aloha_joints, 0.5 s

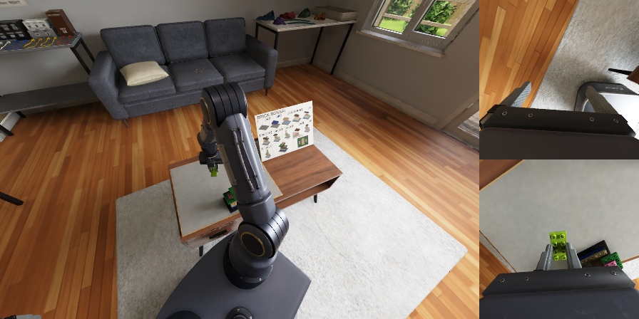R joints -2 39 -28 101 -3 36 29, 453 -341 562, 1 0 -100, -73 -69 0, 24. L joints 27 29 -5 97 -21 46 -17, 421 437 597, 0 0 -100, 0 -100 0, 110. Torso joints 227. Base. Head -49 50. Camera 23 -57 1244, 42 -48 -77, -75 -66 0
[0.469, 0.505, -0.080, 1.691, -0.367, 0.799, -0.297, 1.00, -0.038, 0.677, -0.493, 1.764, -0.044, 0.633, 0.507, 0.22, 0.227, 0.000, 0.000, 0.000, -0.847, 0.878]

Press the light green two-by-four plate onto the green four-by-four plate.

[0.468, 0.505, -0.080, 1.691, -0.367, 0.799, -0.296, 1.00, -0.039, 0.377, -0.531, 2.171, -0.272, 0.498, 0.223, 0.00, 0.227, 0.000, 0.000, 0.000, -0.847, 0.878]
